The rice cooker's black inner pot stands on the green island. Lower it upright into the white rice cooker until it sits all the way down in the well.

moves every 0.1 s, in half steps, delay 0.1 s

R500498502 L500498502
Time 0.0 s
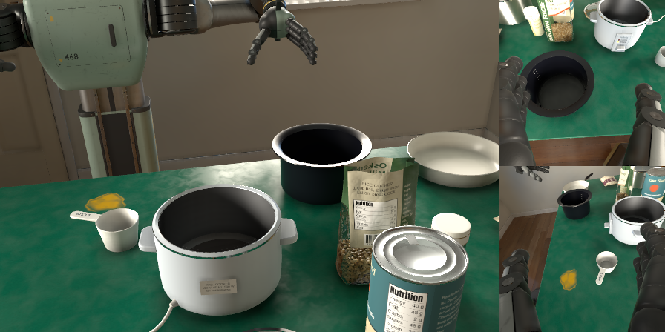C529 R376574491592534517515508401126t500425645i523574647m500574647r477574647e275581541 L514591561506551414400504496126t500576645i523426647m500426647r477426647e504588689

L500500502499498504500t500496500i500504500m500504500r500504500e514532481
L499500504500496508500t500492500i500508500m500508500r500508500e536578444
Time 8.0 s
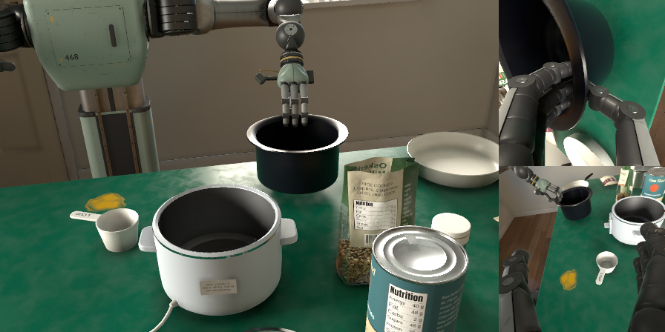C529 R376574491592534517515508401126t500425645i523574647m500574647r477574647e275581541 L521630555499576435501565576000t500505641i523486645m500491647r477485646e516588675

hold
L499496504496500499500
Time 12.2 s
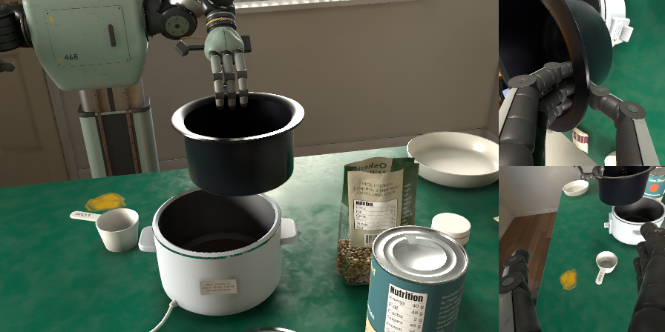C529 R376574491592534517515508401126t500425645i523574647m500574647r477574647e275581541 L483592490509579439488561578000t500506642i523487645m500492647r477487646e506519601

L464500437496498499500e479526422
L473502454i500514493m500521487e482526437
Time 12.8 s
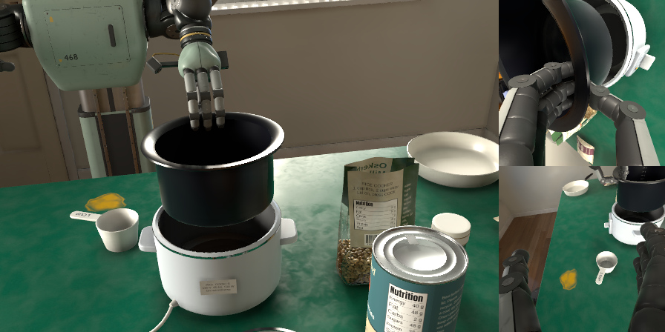C529 R376574491592534517515508401126t500425645i523574647m500574647r477574647e275581541 L473594472510579439486561578000t500506642i523487645m500492647r477487646e501526582

hold
hold
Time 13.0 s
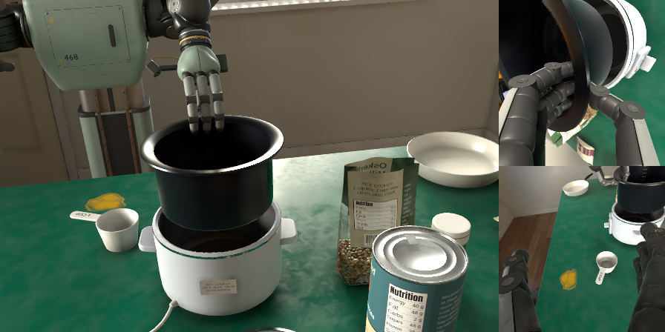C529 R376574491592534517515508401126t500425645i523574647m500574647r477574647e275581541 L473595472510579439486561578000t500506642i523487645m500492647r477487646e502527581

hold
hold
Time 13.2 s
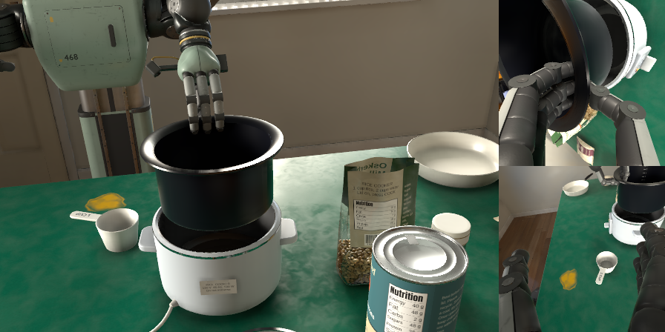C529 R376574491592534517515508401126t500425645i523574647m500574647r477574647e275581541 L473595472510579439486562578000t500506642i523487645m500492647r477487646e502527581

L502496502498500500500
hold
L501496504
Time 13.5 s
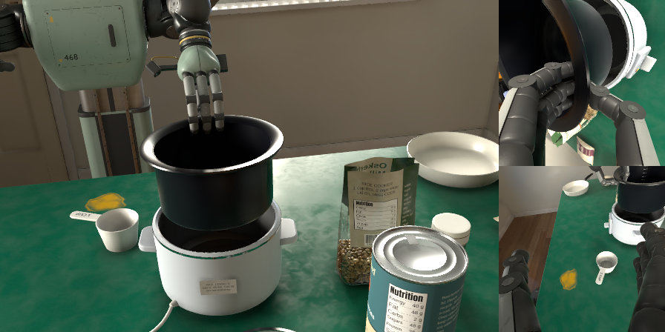C529 R376574491592534517515508401126t500425645i523574647m500574647r477574647e275581541 L473595472510579439486562578000t500506642i523487645m500492647r477487646e502527581

hold
hold
L499498504
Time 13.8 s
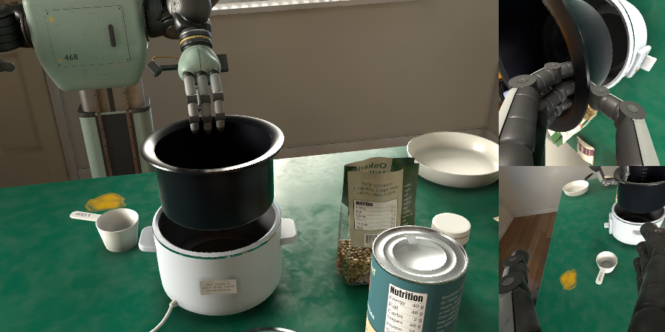C529 R376574491592534517515508401126t500425645i523574647m500574647r477574647e275581541 L473595472510579439486562578000t500506642i523487645m500492647r477487646e502527581

L499506504500500500500
L497514504504500501500
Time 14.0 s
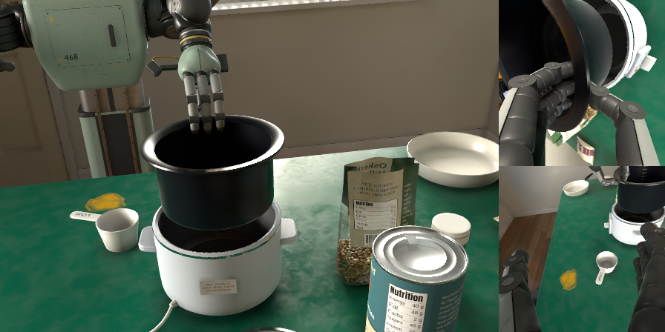C529 R376574491592534517515508401126t500425645i523574647m500574647r477574647e275581541 L473595472510579439486562578000t500506642i523487645m500492647r477487646e502527581

L498520502504500501500
L498524502502500500500m500522487r500517491
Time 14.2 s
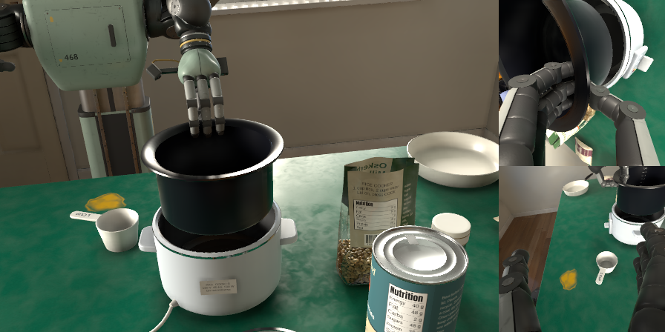C529 R376574491592534517515508401126t500425645i523574647m500574647r477574647e275581541 L473597472510580441486560579000t500506642i523487645m500492647r477487646e502528580

L497524504502500500500
L499524504
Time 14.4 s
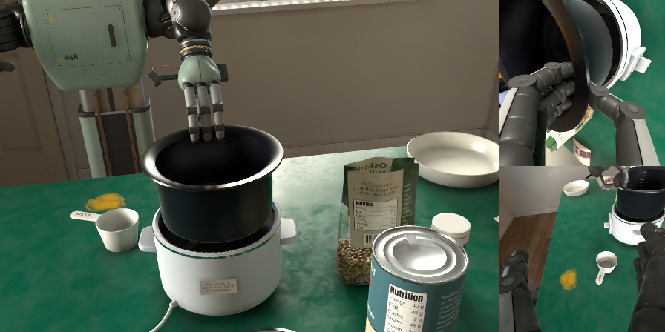C529 R376574491592534517515508401126t500425645i523574647m500574647r477574647e275581541 L472600472509581442486558580000t500506642i523487645m500492647r477487646e501529579

L499528504
L501532504
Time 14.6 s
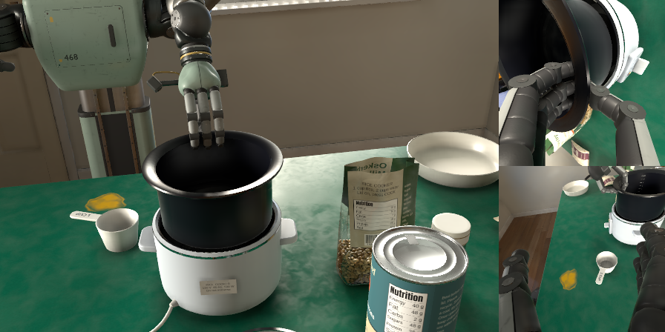C529 R376574491592534517515508401126t500425645i523574647m500574647r477574647e275581541 L472603472509582443486558580000t500506642i523487645m500492647r477487645e501529578

L499540504
L500548502
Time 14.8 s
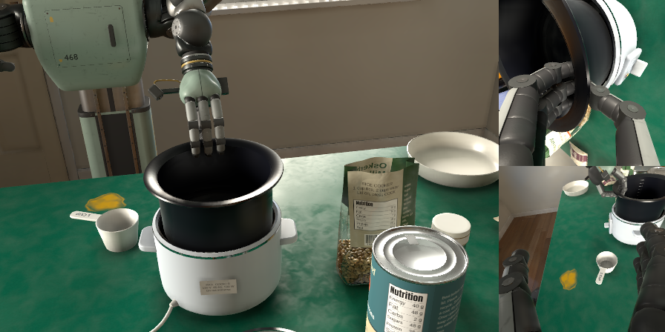C529 R376574491592534517515508401126t500425645i523574647m500574647r477574647e275581541 L472608472509582443486558580000t500506642i523487645m500492647r477487645e502531577

L502550502500500500500
L502546502
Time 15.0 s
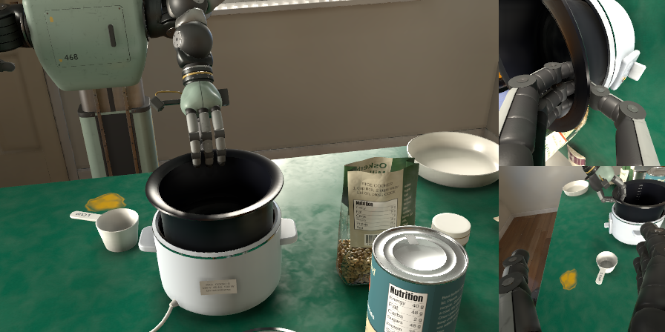C529 R376574491592534517515508401126t500425645i523574647m500574647r477574647e275581541 L472614472509582443486558581000t500506642i523487645m500492647r477487645e502533576

L500540502502500500500
L500532500506500501500
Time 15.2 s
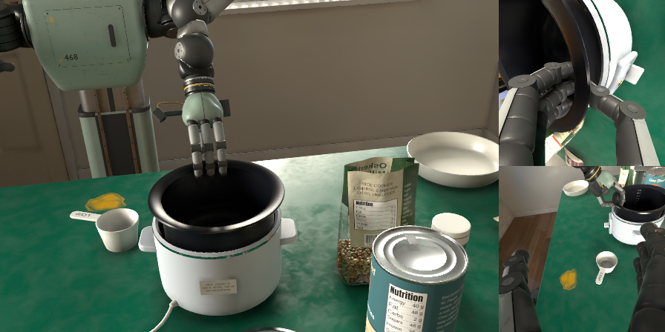C529 R376574491592534517515508401126t500425645i523574647m500574647r477574647e275581541 L472618472509582444486557581000t500506642i523487645m500492647r477487645e503535574

L500522500
L500516502502500500500
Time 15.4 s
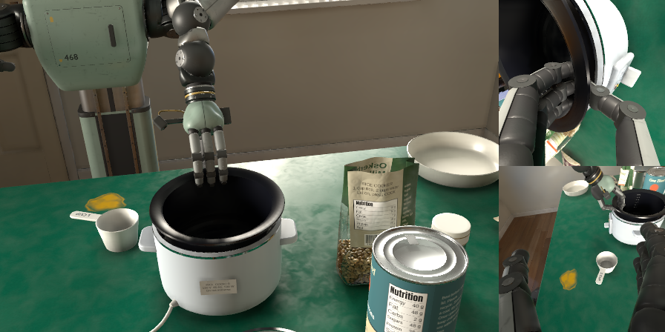C529 R376574491592534517515508401126t500425645i523574647m500574647r477574647e275581541 L473623471509584447485554583000t500506642i523487645m500492647r477487645e502537572

hold
hold
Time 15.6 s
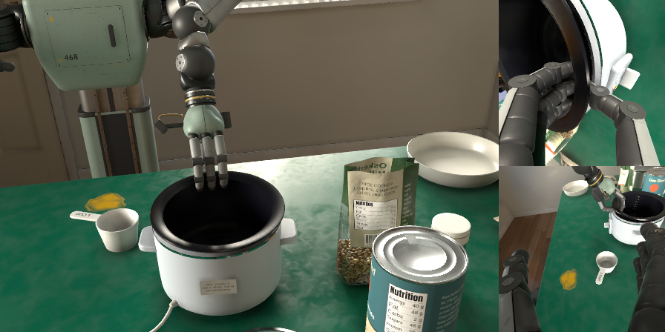C529 R376574491592534517515508401126t500425645i523574647m500574647r477574647e275581541 L472624471509585448485553583000t500506642i523487645m500492647r477487645e502537571

hold
hold
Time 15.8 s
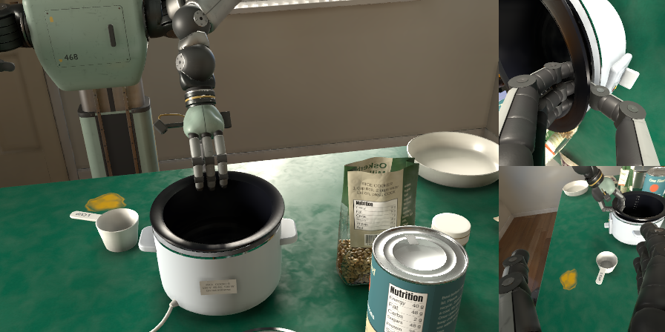C529 R376574491592534517515508401126t500425645i523574647m500574647r477574647e275581541 L472624472508585448485553583000t500506642i523487645m500492647r477487645e502537571

L500500502500500498500t500493497i500508496m500512494r500509496
Lt500501500i500501500m500501500r500501500
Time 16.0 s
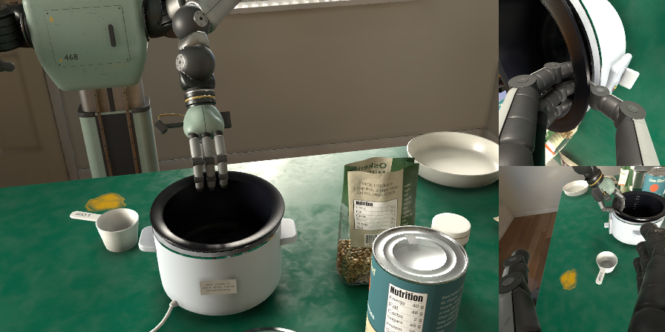C529 R376574491592534517515508401126t500425645i523574647m500574647r477574647e275581541 L472624472509585448485553584000t500506642i523487645m500492647r477487645e501537571

L502500502500500500500i500499500m500499500r500499500
hold
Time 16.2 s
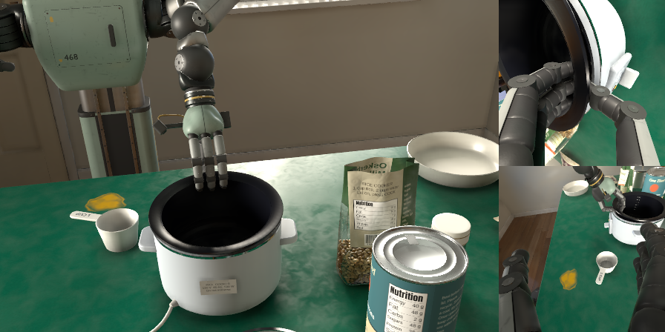C529 R376574491592534517515508401126t500425645i523574647m500574647r477574647e275581541 L472624471509585448486552584000t500506642i523486646m500490647r477485646e501537571

L501500504t500502501i500500499m500500499r500501499
Li500500499r500501499
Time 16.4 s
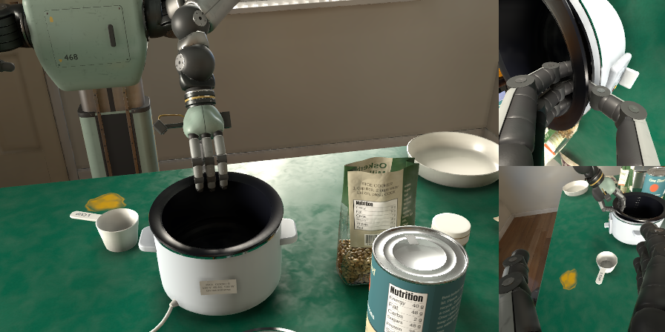C529 R376574491592534517515508401126t500425645i523574647m500574647r477574647e275581541 L472624471509585449486552584000t500506642i523485646m500489648r477483647e501537571

Lt500505501i500498499m500499499r500500499
Lt500506501
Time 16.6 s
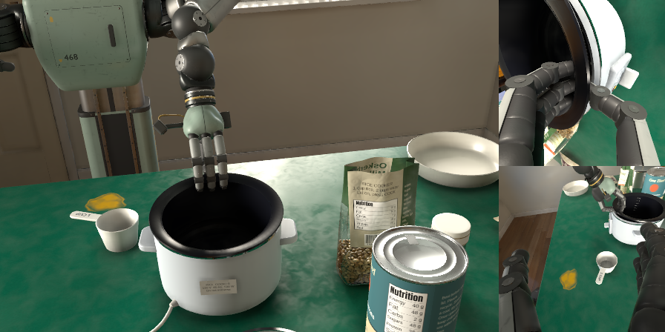C529 R376574491592534517515508401126t500425645i523574647m500574647r477574647e275581541 L472624471509585448486552584000t500506642i523484646m500488647r477483646e501537571

Lm500500499r500500499
Lt500507502m500500499r500501499
Lt500512503i500497501m500497499r500498499
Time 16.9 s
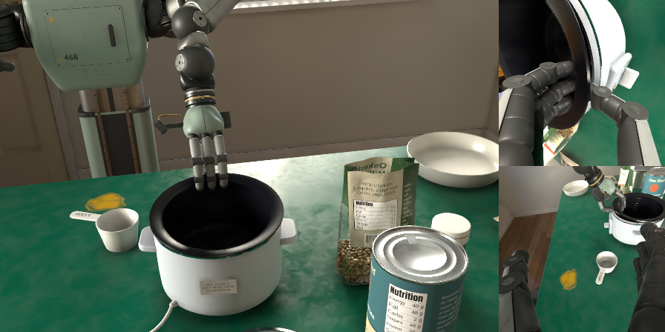C529 R376574491592534517515508401126t500425645i523574647m500574647r477574647e275581541 L472624471509585448486553584003t500508641i523483645m500487647r477482646e501537571

L499498504t500516504i500496501m500492499r500495500
L499498506t500519504i500496501m500493500
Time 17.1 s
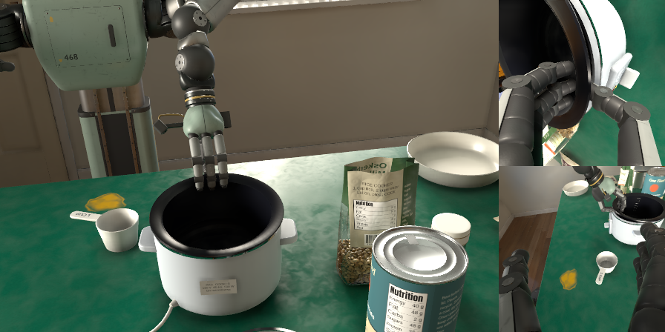C529 R376574491592534517515508401126t500425645i523574647m500574647r477574647e275581541 L472624471509585448485553584006t500510641i523482645m500486646r477482645e501537571

L500500508t500523505i500495501m500493501r500494501
L500502510t500523505i500496501
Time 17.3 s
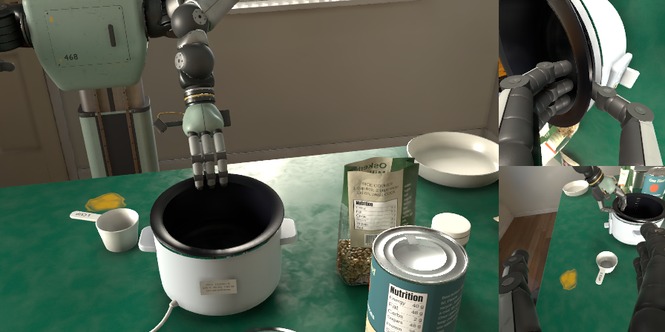C529 R376574491592534517515508401126t500425645i523574647m500574647r477574647e275581541 L472623472509585448485553583015t500514642i523479646m500481646r477478646e501537571

L500504510t500526504i500494501m500495501r500494501
L500508510t500526504m500496500
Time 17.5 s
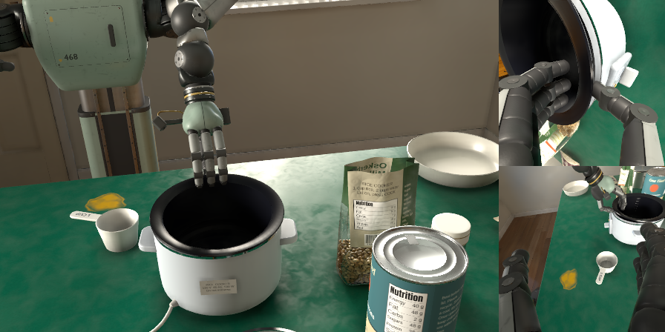C529 R376574491593534517515508401126t500425645i523574647m500574647r477574647e275581541 L472622472509585447485553583022t500518642i523477646m500479647r477476646e501537572

L500514508t500529503i500494500m500494500r500494501
L502506502t500506501i500496500m500497500r500497500
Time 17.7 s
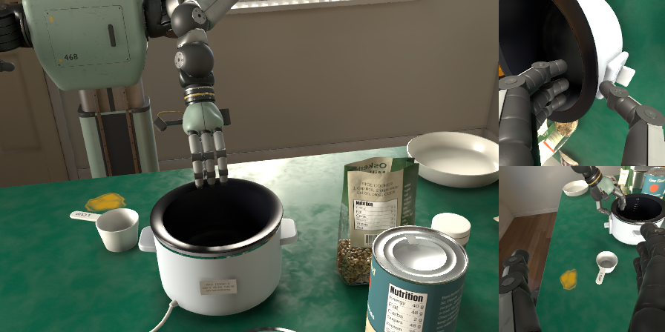C529 R376574491592534517515508401126t500425645i523574647m500574647r477574647e275581541 L472624473509585448485552584041t500535646i523474647m500476647r477472647e502537572

L501504504t500496499i500494500m500494500r500494500
L499502506t500496499i500491500m500491500r500491500
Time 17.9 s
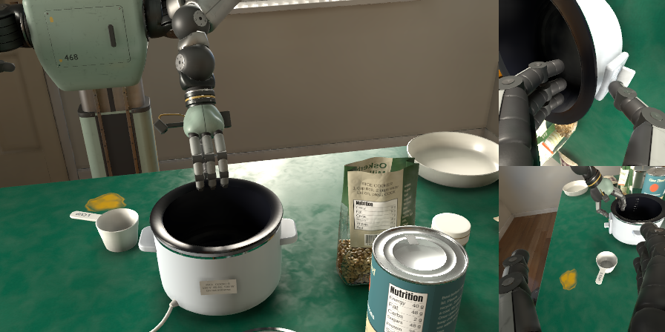C529 R376574491592534517515508401126t500425645i523574647m500574647r477574647e275581541 L472625473509585448485552584050t500541646i523471647m500474647r477470647e502537572

L498500510t500500499i500489500m500489500r500489500
L497492516t500501500i500493500m500493500r500494500
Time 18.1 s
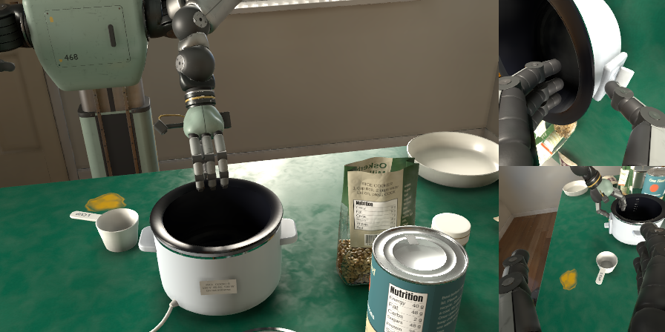C529 R376574491592534517515508401126t500425645i523574647m500574647r477574647e275581541 L472625474509585448485553584051t500537645i523466647m500468647r477465647e502537572

L497484524t500504500i500494500m500493500r500494500
L495472532t500507500i500493500m500492500r500493500
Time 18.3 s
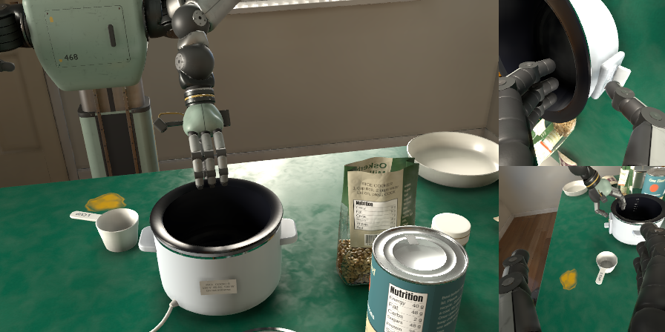C529 R376574491592534517515508401126t500425645i523574647m500574647r477574647e275581541 L472624475509585448486553584057t500538645i523461647m500464647r477461647e503537573

L493460542t500510500i500490500m500490500r500490500
L492446549t500512500i500488500m500489500r500488500e515484534
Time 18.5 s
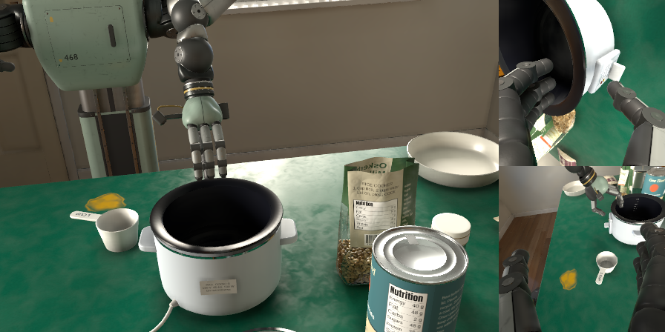C529 R376574491592534517515508401126t500425645i523574647m500574647r477574647e275581541 L471621479509585448486553584065t500542645i523457647m500459647r477457647e504535575

L489436551t500511500i500489500m500490500r500489500
L489432551i500494500r500494500
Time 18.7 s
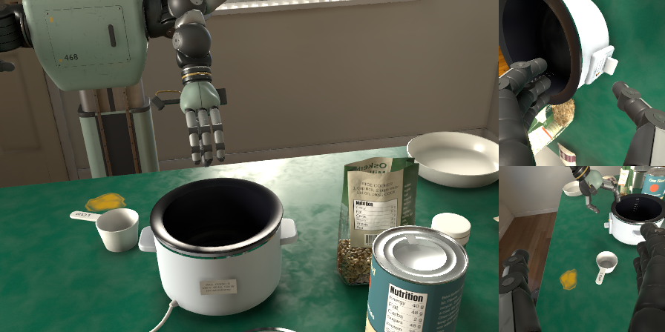C529 R376574491592534517515508401126t500425645i523574647m500574647r477574647e275581541 L471615484509585448486553583078t500548645i523450647m500453647r477449647e506533580

L489428551i500498500
L493436545i500501500r500501500
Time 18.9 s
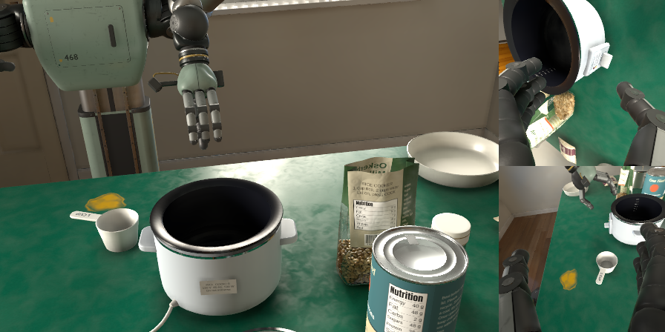C529 R376574491592534517515508401126t500425645i523574647m500574647r477574647e275581541 L470607490509585448486553583087t500553645i523446647m500448647r477446647e507530584

L494446538
L495464523502500502500
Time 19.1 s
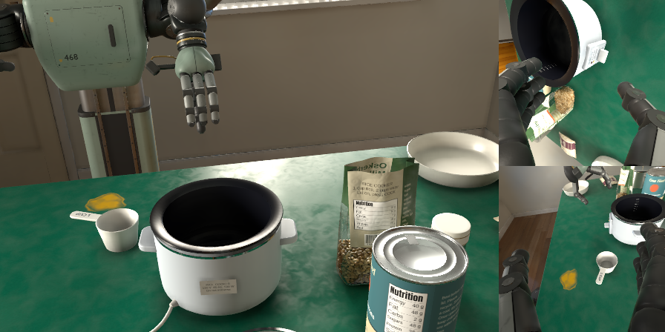C529 R376574491592534517515508401126t500425645i523574647m500574647r477574647e275581541 L469600494509585447486553583088t500554645i523446647m500448647r477446647e507528589

L498484512
L502496502500500500500
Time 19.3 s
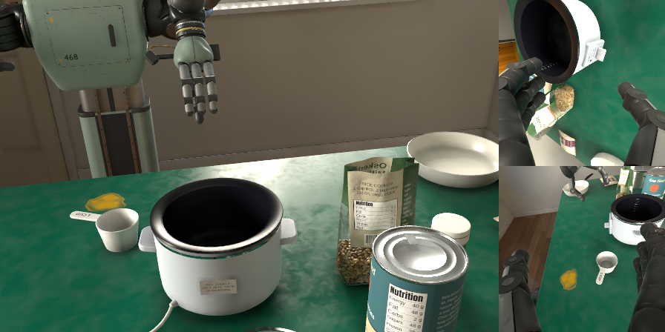C529 R376574491592534517515508401126t500425645i523574647m500574647r477574647e275581541 L468597496508585448485553584088t500554645i523447647m500448647r477446647e508526592

hold
L500500502
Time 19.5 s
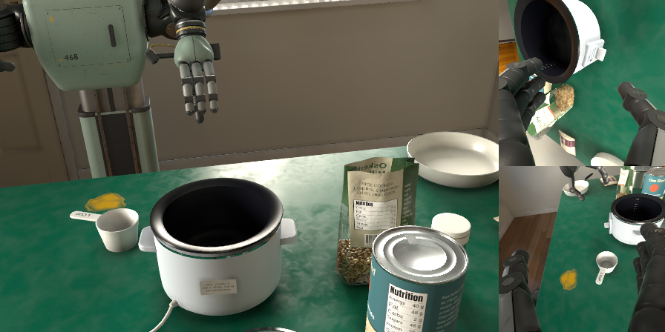C529 R376574491592534517515508401126t500425645i523574647m500574647r477574647e275581541 L469597496509585448485553584088t500554645i523447647m500448647r477446647e508526592

hold
hold
hold
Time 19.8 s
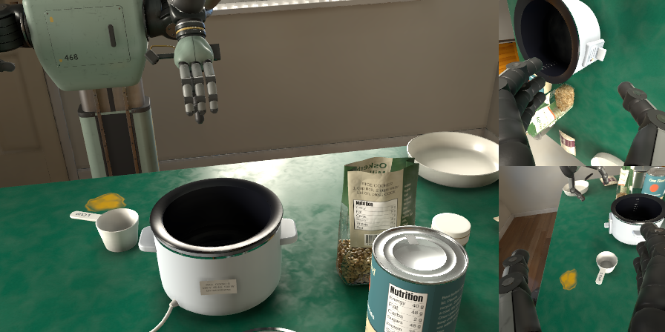C529 R376574491592534517515508401126t500425645i523574647m500574647r477574647e275581541 L469597496509585448485553584088t500554645i523447647m500448647r477446647e508526592

hold
hold
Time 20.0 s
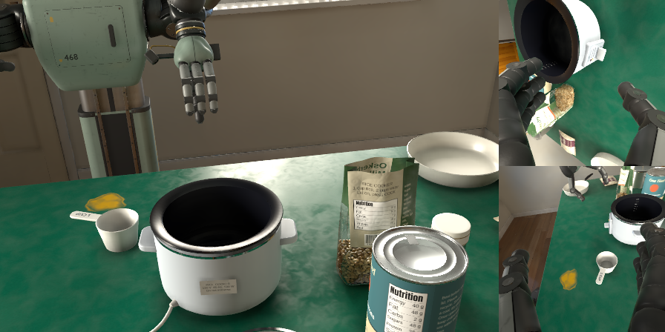C529 R376574491592534517515508401126t500425645i523574647m500574647r477574647e275581541 L469597496509585448486553584088t500554645i523447647m500448647r477446647e508526592

hold
hold
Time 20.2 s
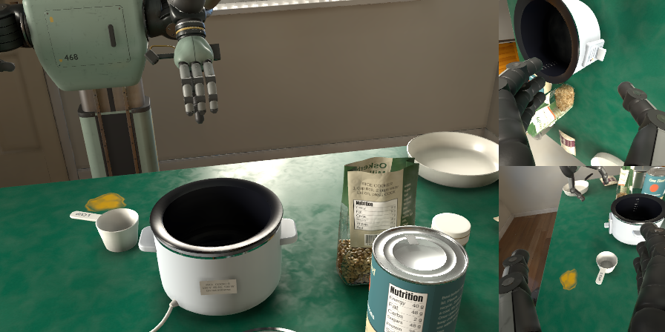C529 R376574491592534517515508401126t500425645i523574647m500574647r477574647e275581541 L469597496509585448486553584088t500554645i523447647m500448647r477446647e508526592

hold
hold
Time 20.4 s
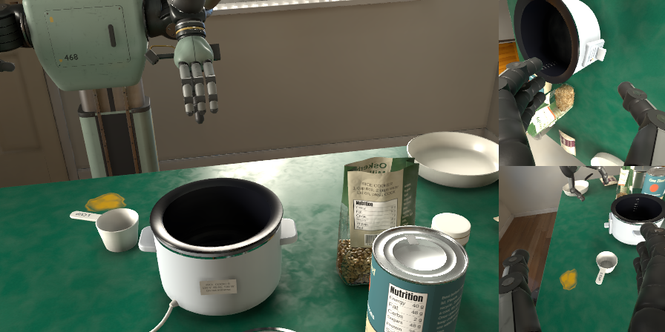C529 R376574491592534517515508401126t500425645i523574647m500574647r477574647e275581541 L469597496509585448486553584088t500554645i523447647m500448647r477446647e508526592

hold
hold
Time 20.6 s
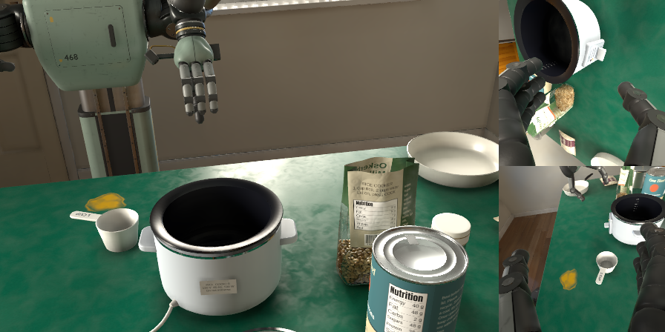C529 R376574491592534517515508401126t500425645i523574647m500574647r477574647e275581541 L469597496509585448486553584088t500554645i523447647m500448647r477446647e508526592

done
